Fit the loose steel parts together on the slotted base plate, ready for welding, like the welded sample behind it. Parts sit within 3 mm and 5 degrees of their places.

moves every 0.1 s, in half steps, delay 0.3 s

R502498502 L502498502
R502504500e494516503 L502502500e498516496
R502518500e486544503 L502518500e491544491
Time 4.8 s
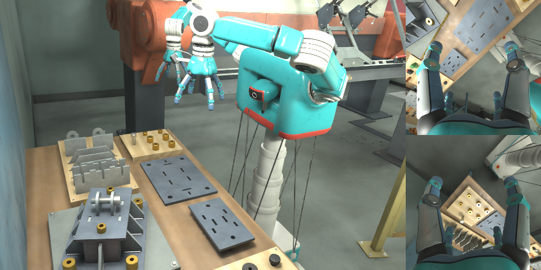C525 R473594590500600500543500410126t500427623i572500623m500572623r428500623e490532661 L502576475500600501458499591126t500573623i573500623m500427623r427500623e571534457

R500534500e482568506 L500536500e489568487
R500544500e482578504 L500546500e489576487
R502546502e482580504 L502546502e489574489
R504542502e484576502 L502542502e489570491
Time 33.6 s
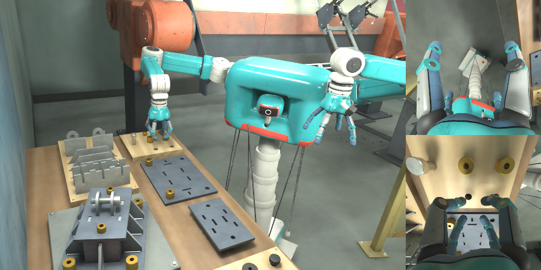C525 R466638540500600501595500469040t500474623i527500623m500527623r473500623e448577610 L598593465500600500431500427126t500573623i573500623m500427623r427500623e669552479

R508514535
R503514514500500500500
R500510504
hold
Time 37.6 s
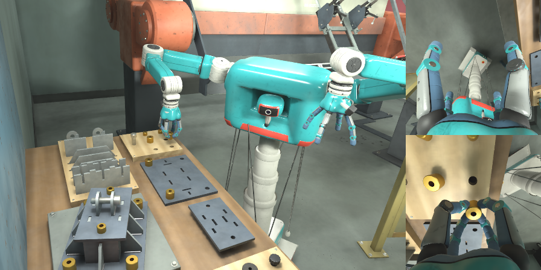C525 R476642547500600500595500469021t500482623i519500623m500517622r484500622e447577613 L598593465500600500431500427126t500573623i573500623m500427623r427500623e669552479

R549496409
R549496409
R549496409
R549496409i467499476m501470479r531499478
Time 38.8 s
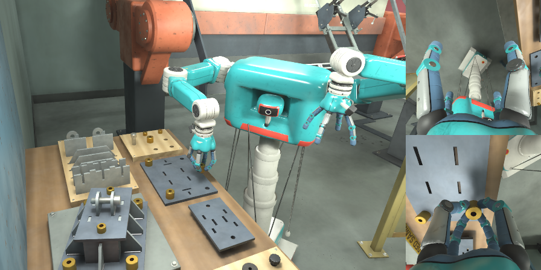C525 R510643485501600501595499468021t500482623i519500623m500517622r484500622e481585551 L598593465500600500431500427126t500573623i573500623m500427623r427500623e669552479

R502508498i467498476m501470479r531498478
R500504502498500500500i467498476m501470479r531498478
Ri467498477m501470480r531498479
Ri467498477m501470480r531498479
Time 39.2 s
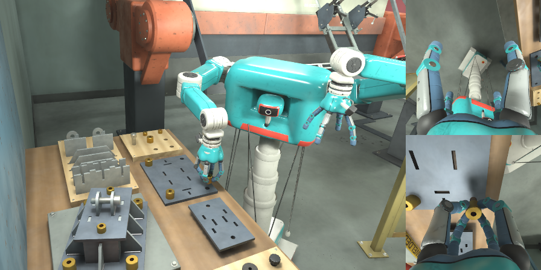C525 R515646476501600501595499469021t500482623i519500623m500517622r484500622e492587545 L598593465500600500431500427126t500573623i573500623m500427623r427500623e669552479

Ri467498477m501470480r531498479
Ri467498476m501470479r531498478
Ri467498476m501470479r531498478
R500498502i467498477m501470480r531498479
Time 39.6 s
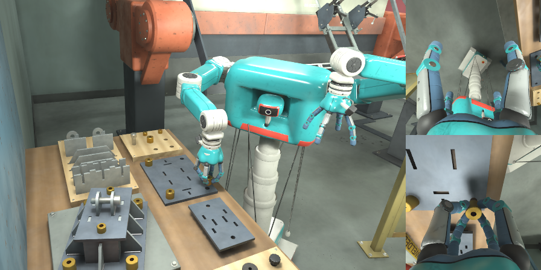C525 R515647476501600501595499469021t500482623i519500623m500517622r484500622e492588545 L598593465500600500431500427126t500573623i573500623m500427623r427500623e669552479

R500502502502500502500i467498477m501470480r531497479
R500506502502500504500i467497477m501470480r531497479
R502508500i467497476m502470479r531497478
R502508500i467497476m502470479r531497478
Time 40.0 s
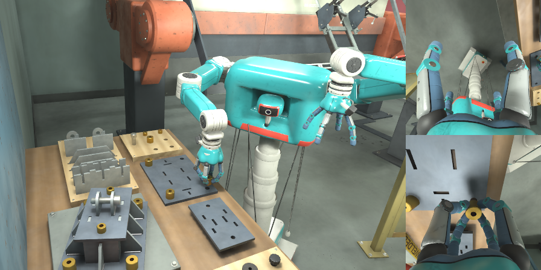C525 R515647476501600501595499469021t500482623i519500623m500517622r484500622e492588545 L598593465500600500431500427126t500573623i573500623m500427623r427500623e669552479

R502508502i467497477m502470480r531497479
R500508502i467497477m502470480r530497479
R500508502i467497477m502470480r530497479
R500508502t500524484i467497476m502470479r530497478
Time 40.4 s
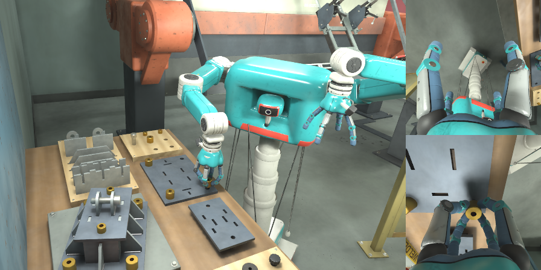C525 R515650476500600502595501469021t500482623i519500623m500517622r484500622e493589544 L598593465500600500431500427126t500573623i573500623m500427623r427500623e669552479

R500506502i467497476m502470480r530497479
R500502502i467497476m502470480r530497479
Rt500524485i467497477m502470480r530497479
Ri467497476m502470480r530497479
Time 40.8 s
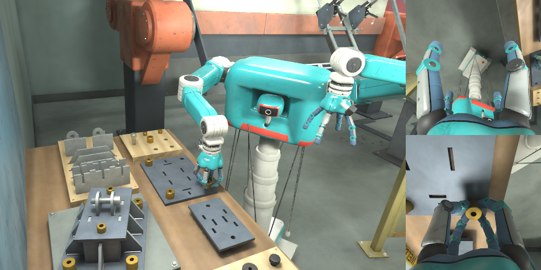C525 R515652476500600502595501469021t500482623i519500623m500517622r484500622e494591544 L598593465500600500431500427126t500573623i573500623m500427623r427500623e669552479

Ri467497476m502470480r530497479
Ri467497476m502470480r530497479
Rt500519489i472498483m502475485r525498485
Rt500508496i488499495m501490495r511499495
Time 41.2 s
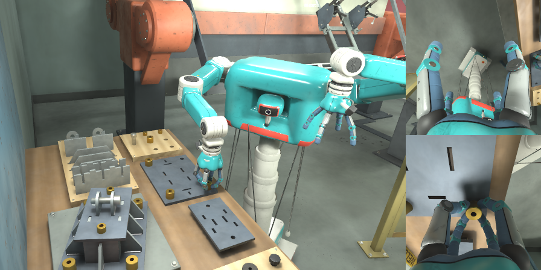C525 R515653476500600502595501469021t500482622i519500623m500517622r484500622e494591544 L598593465500600500431500427126t500573623i573500623m500427623r427500623e669552479

Rt500499500i501500500m500501500r499500500
Rt500498500i502500500m500502500r498500500
Rt500497500i503500500m500503500r497500500
Rt500497500i503500500m500503500r497500500
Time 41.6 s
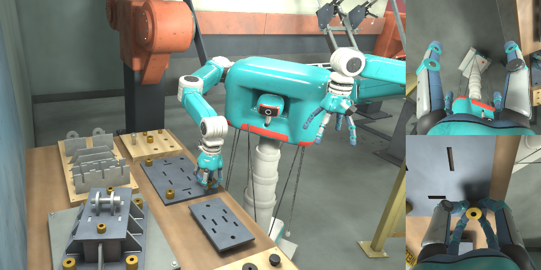C525 R515653476500600502595501469021t500482623i519500623m500517623r484500622e494591544 L598593465500600500431500427126t500573623i573500623m500427623r427500623e669552479

Rt500494500i506500500m500507500r492500500
Ri504500500r493500500
Ri503500500
hold
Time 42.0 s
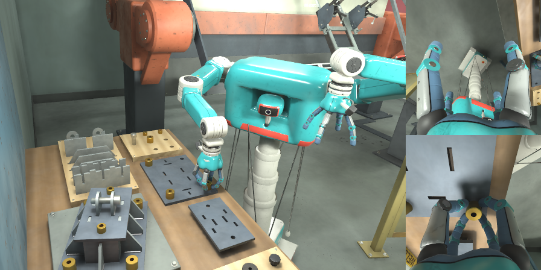C525 R514653476500600502595501469029t500478623i522500623m500521623r480500623e493591544 L598593465500600500431500427126t500573623i573500623m500427623r427500623e669552479

hold
R502482500
R500464502
R491452515
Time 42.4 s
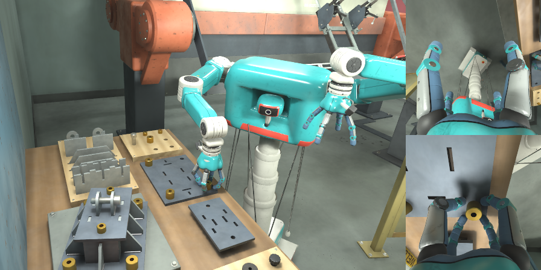C525 R514653476500600502595501469039t500474623i526500623m500526623r474500623e493591544 L598593465500600500431500427126t500573623i573500623m500427623r427500623e669552479

R481450530
R463458550
R448472567
R441484578502500498500
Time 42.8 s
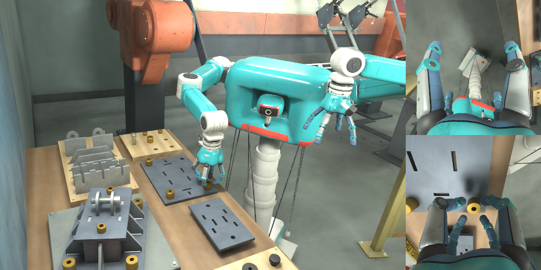C525 R514647477500600502595501469040t500474623i526500623m500527623r473500623e491587545 L598593465500600500431500427126t500573623i573500623m500427623r427500623e669552479

R442490580
R442494580
R441494578
R439494578
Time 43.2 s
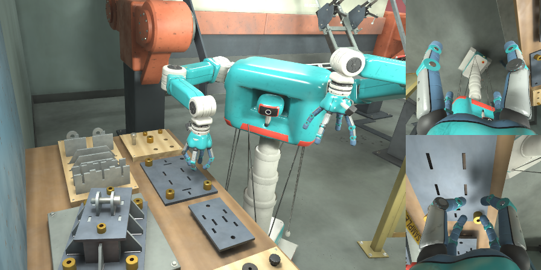C525 R505641488499600501595501469040t500474623i527500623m500527623r473500623e474583556 L598593465500600500431500427126t500573623i573500623m500427623r427500623e669552479

R439492578
R441494578
R441494578
R441494578500500498500
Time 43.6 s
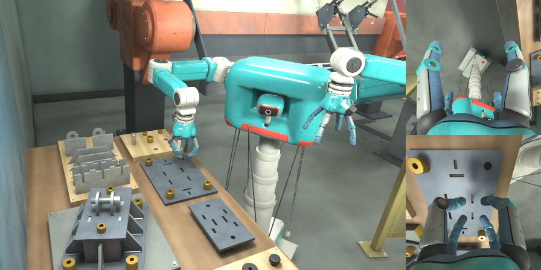C525 R491639505500600501595501469040t500474623i527500623m500527623r473500623e460582573 L598593465500600500431500427126t500573623i573500623m500427623r427500623e669552479

R441492578e475480589
R439492578
R441494578
R441496578500500500500
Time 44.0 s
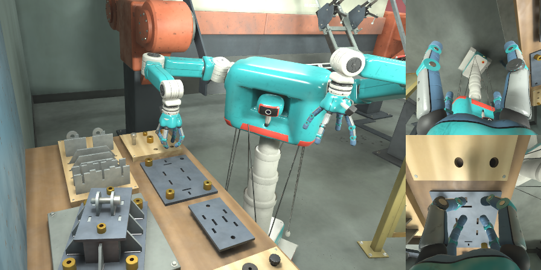C525 R476638524500600501595500469040t500474623i527500623m500527623r473500623e451580592 L598593465500600500431500427126t500573623i573500623m500427623r427500623e669552479

R441498576
R452506563
R466514544
R482516524500500500500
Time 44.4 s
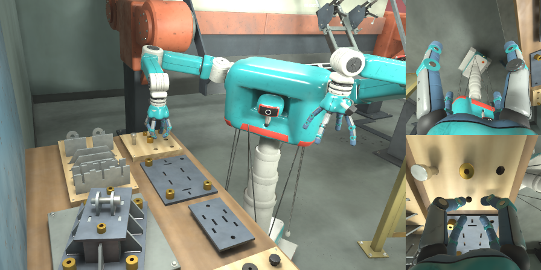C525 R462638541500600500595500469040t500474623i527500623m500527623r473500623e448576612 L598593465500600500431500427126t500573623i573500623m500427623r427500623e669552479

R495512509
R502508502
R502502500
hold
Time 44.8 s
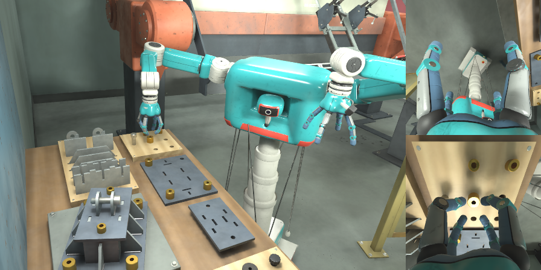C525 R454640551500600500595500469040t500474623i527500623m500527623r473500623e448575623 L598593465500600500431500427126t500573623i573500623m500427623r427500623e669552479

hold
R502508500
R502520502
R500526502
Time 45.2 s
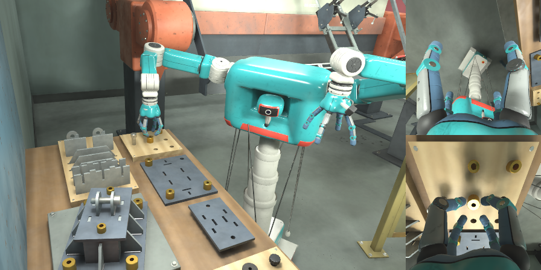C525 R454642551500600500595500469040t500474623i527500623m500527623r473500623e448576623 L598593465500600500431500427126t500573623i573500623m500427623r427500623e669552479

R500524502
R500518502
R502512502
R502506502
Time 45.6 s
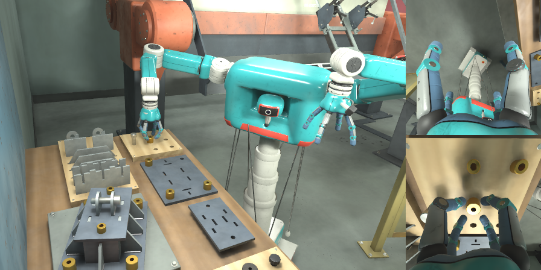C525 R454647551500600500595500469040t500474623i527500623m500527623r473500623e448577622 L598593465500600500431500427126t500573623i573500623m500427623r427500623e669552479

hold
hold
hold
Rt500504500i495500500m500496500r504500500
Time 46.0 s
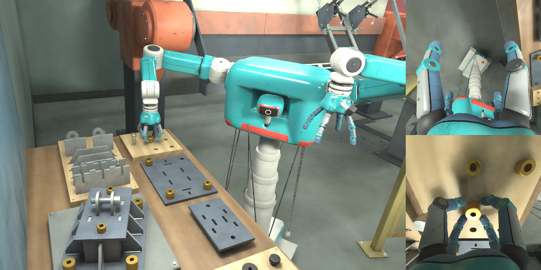C525 R454649551500600500595500469040t500474623i527500623m500527623r473500623e447579622 L598593465500600500431500427126t500573623i573500623m500427623r427500623e669552479

hold
Rt500504500i495500500m500496500r504500500
Rt500504500i495500500m500495500r505500500
Rt500504500i495500500
Rt500504500i495500500m500495500r505500500
Rt500504500i494500500m500495500r505500500
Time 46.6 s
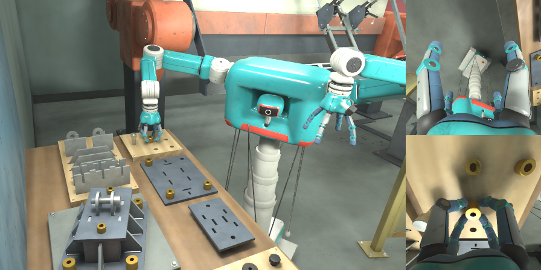C525 R454649551500600500595500469032t500478623i522500623m500523623r477500623e447579622 L598593465500600500431500427126t500573623i573500623m500427623r427500623e669552479

Rt500499500i499500499m500497500r501500500
R500498500t500509496i486500493m500487494r513500494
Rt500518490i473500483m500475485r525500485
Rt500524485i466500476m500468477r533500477
hold
R500490502i468500478m500470479
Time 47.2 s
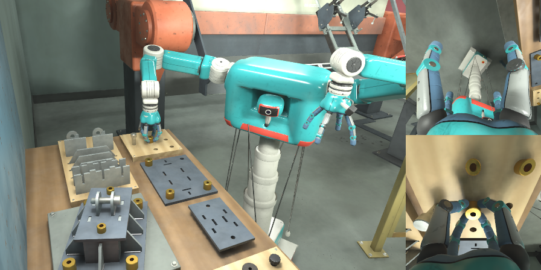C525 R454649551500600500595500469025t500481623i518500624m500518623r481500623e447579622 L598593465500600500431500427126t500573623i573500623m500427623r427500623e669552479

R500478502i469500478
R511468493
R532466477
R552472461
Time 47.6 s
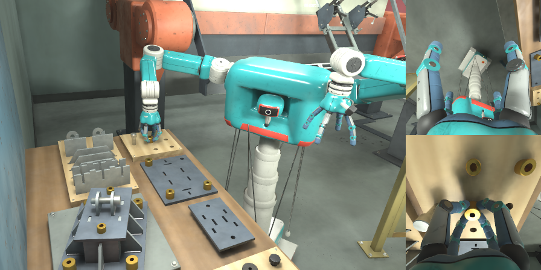C525 R454649551500600500595500469021t500482622i516500623m500517622r481500623e447579622 L598593465500600500431500427126t500573623i573500623m500427623r427500623e669552479

R567482447
R576490440e502506423
R578494440
R580496440
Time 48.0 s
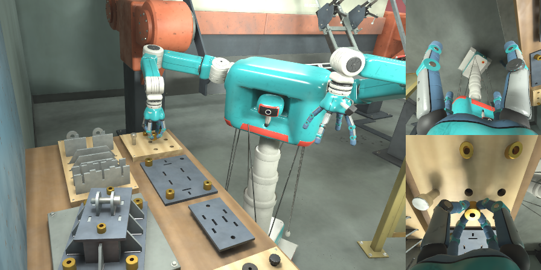C525 R461643547500600500595500469021t500482622i516500622m500517622r481500623e447578617 L598593465500600500431500427126t500573623i573500623m500427623r427500623e669552479

R578500440
R569506447
R552512461
R532516477
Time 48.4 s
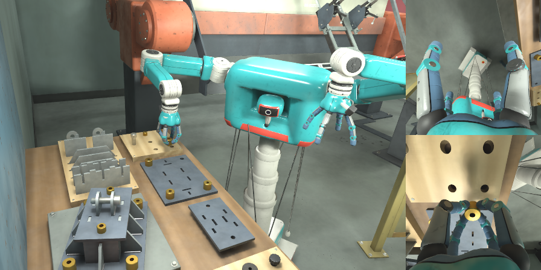C525 R475642535500600500595500469021t500482622i516500622m500517622r482500623e449580599 L598593465500600500431500427126t500573623i573500623m500427623r427500623e669552479

R513514493
R502508502i469499478r532499477
R500502502
hold
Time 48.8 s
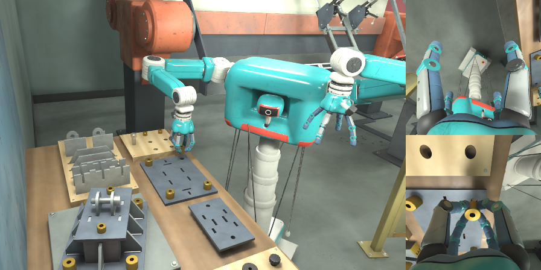C525 R489645524500600500595500469021t500482622i516500622m500517622r482500623e453584586 L598593465500600500431500427126t500573623i573500623m500427623r427500623e669552479

R500498502i469499478m499471479r532499477
Ri469499478m499471479r532499477
Ri469499479m499471480r532499477
Ri469499478m499471480r532499477
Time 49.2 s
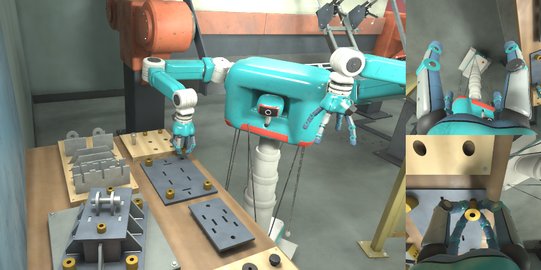C525 R490647524501600500595500469021t500482622i516500623m500517622r482500622e453584586 L598593465500600500431500427126t500573623i573500623m500427623r427500623e669552479

R502498502i469499478m499471480r532499477
R502502504498500502500i469498478m499471480r532498477
R502506504i469498479m499471480r532498477
R500508502500500502500i469498479m499471480r532498477
R500508502i469498479m499471480r532498477
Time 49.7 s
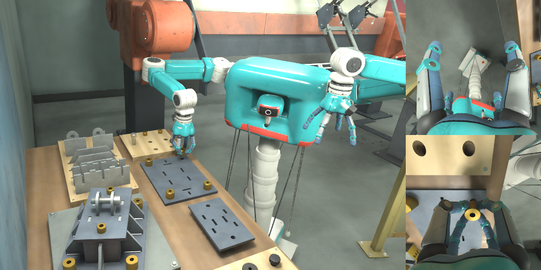C525 R490647524500600500595500469021t500482622i516500623m500517622r482500622e453585586 L598593465500600500431500427126t500573623i573500623m500427623r427500623e669552479

R500508502i469498479m499471480r532498477
R502508502i469498479m499471480r532498477
R502508502i469498479m499471480r532498477
R500508502i469498479m499471480r532498477
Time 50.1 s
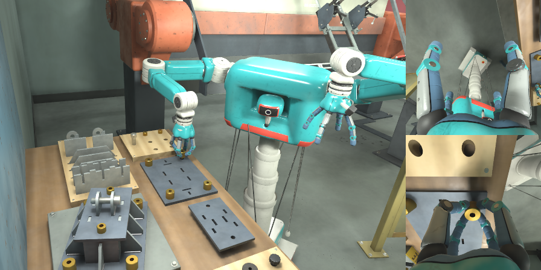C525 R490650524499600500595501469021t500482622i516500623m500517622r482500622e453586586 L598593465500600500431500427126t500573623i573500623m500427623r427500623e669552479

R500506502i469498479m498471480r532498477
R500502500i469498479m498471480r532498477
Ri469498479m498471480r532498477
Ri469498479m498471480r532498477
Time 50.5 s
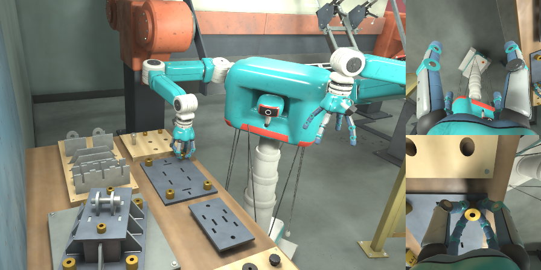C525 R490652524499600500595501469021t500482622i516500623m500517622r482500622e453587586 L598593465500600500431500427126t500573623i573500623m500427623r427500623e669552479

Ri469498479m498471480r532498477
Ri469498479m498471480r532498477
R500496500i469498479m498471480r532498477
Ri469497479m498471480r532498477
Ri469497479m498471480r532498477
Ri469497479m498471480r532497477
R500498502t500520489i473498483m498475484r529498482
Rt500509496i488499494m499488495r513499494
Rt500499500i501500500m500501500r499500500
Rt500498500i502500500m500502500r498500500
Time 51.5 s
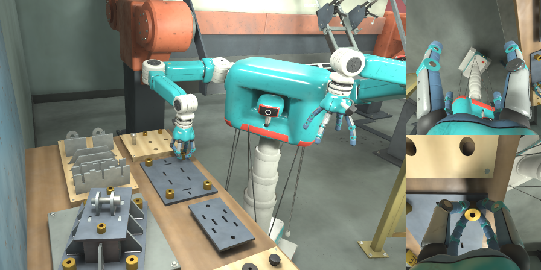C525 R490652524499600500595501469021t500482622i516500623m500517622r482500622e453587586 L598593465500600500431500427126t500573623i573500623m500427623r427500623e669552479

Rt500497500i502500500m500502500r498500500
Rt500497500i503500500m500503500r497500500
Rt500494500i508500500m500507500r494500500
Rt500496500i507500500r495500500
Rt500497500
hold
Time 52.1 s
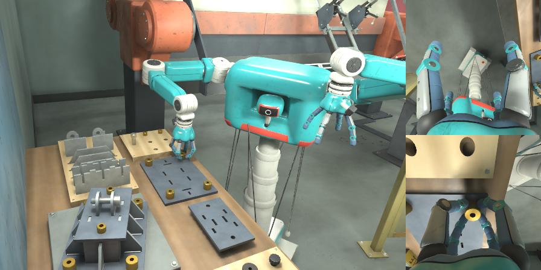C525 R490652524499600500595501469029t500478623i520500623m500520623r478500623e453587586 L598593465500600500431500427126t500573623i573500623m500427623r427500623e669552479

hold
R502484500
R500468500
R487456493
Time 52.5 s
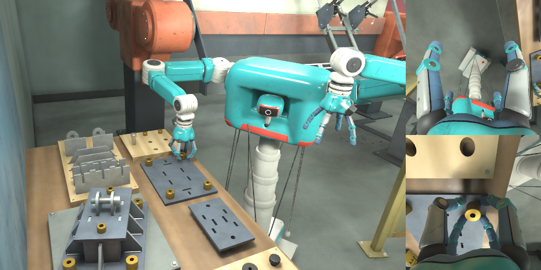C525 R490652524499600500595501469039t500474623i526500623m500526623r474500623e453587586 L598593465500600500431500427126t500573623i573500623m500427623r427500623e669552479

R472452483
R452452467
R437452456
R431452453500500498500
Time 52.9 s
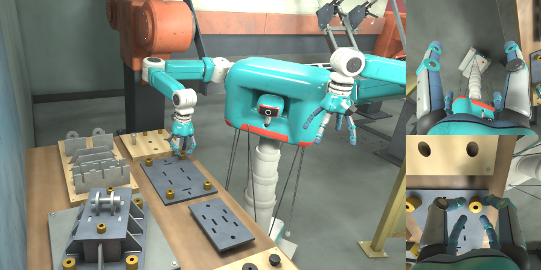C525 R489647523499600500595501469039t500474623i527500623m500526623r474500623e453584586 L598593465500600500431500427126t500573623i573500623m500427623r427500623e669552479

R429456453
R429456451
R429456451
R429458451500500500500
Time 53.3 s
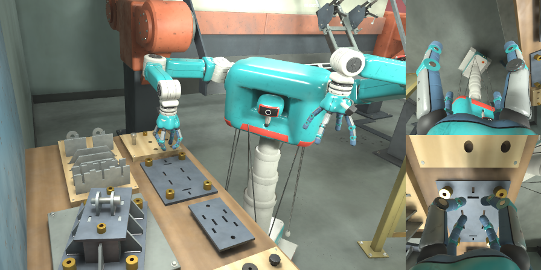C525 R474636513500600500595500469039t500474623i527500623m500526623r474500623e454581584 L598593465500600500431500427126t500573623i573500623m500427623r427500623e669552479

R429462451
R440476458
R455494468
R474504484
